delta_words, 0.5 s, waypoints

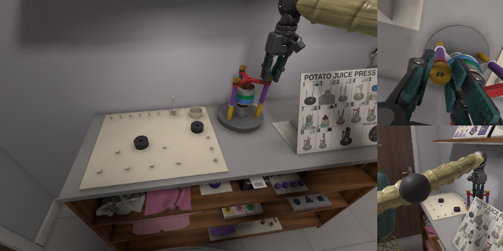R 313 292 625, -1 100 0, -100 -1 -9, 26. Base. Head -3 41. Camera 526, 0 66 75, 100 0 0

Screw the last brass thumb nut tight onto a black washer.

R left 1 up 1 cw 59 close 9 B500500500
